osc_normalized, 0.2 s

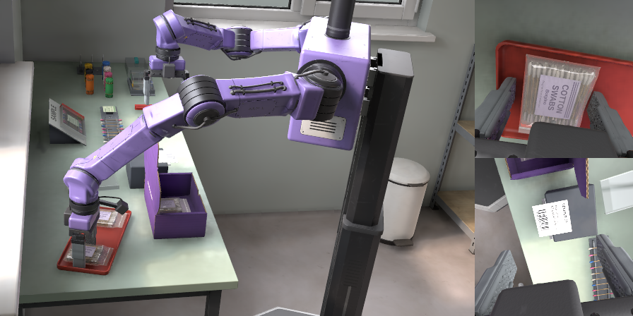R 496 -2 263, -3 6 -100, 91 41 0, 94. L 561 437 19, 0 0 -100, 10 -100 0, 84. Base. Camera 56 1720 1011, 11 -88 -46, -98 -18 11

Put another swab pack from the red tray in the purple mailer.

[0.000, 0.000, 0.000, 0.000, 0.000, 0.000, -1.00, -0.002, -0.001, -0.007, 0.005, -0.007, 0.001, -0.79, 0.000, 0.000, 0.000]
